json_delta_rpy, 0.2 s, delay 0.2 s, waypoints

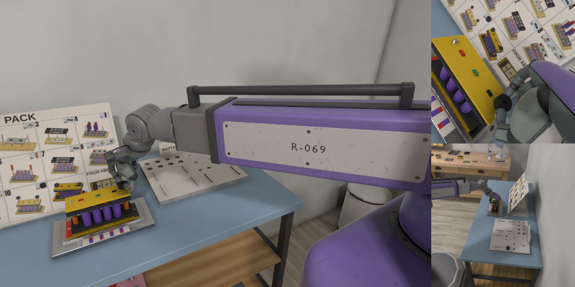R 603 333 923, -2 0 -100, 93 36 -2, 3, tips 18 30 104, 18 64 105, 7 32 76, -8 29 69, -16 30 60. Base. Camera -9 408 1317, 79 -45 -42, -50 -87 0

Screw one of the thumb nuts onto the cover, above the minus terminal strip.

{"arm": {"position": {"x": -3.1, "y": 0.5, "z": 0.1}, "rotation": {"roll": -0.3, "pitch": -0.9, "yaw": -53.1}, "grip": 0.00, "thumb": {"thumb_x": 0.2, "thumb_y": 10.2, "thumb_z": -4.5}, "index": {"index_x": 2.1, "index_y": -12.1, "index_z": -6.2}, "middle": {"middle_x": 0.0, "middle_y": -0.5, "middle_z": -5.4}, "ring": {"ring_x": 0.1, "ring_y": -0.6, "ring_z": -5.7}, "little": {"little_x": 0.0, "little_y": 1.0, "little_z": -2.0}}, "base": {"forward": 0.4, "left": -0.5, "turn_left": 0.0}}
